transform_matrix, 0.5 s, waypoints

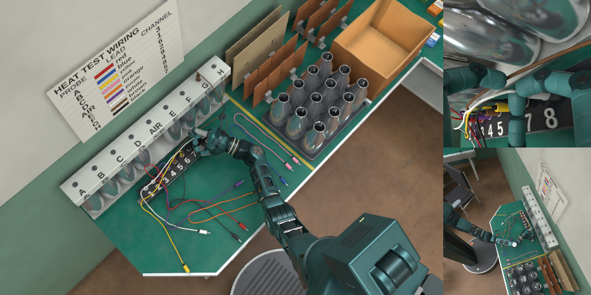R 676 -176 78, 85 28 -44, -41 -15 -90, 8, tips 0 -21 136, 7 4 133, -7 4 133. Base. Camera 190 252 1505, 24 -30 -92, -77 -64 1
matrix: 0.317 -0.411 0.855 0.676 -0.948 -0.152 0.279 -0.176 0.015 -0.899 -0.438 0.078; gripper: 0.008; thumb: 0.000 -0.021 0.136; index: 0.007 0.004 0.133; middle: -0.007 0.004 0.133
base: 0.000 0.000 0.000

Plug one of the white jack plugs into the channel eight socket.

matrix: 0.308 -0.432 0.847 0.675 -0.951 -0.142 0.274 -0.175 0.002 -0.890 -0.455 0.074; gripper: 0.005; thumb: 0.000 -0.020 0.136; index: 0.005 0.003 0.133; middle: -0.006 0.003 0.133
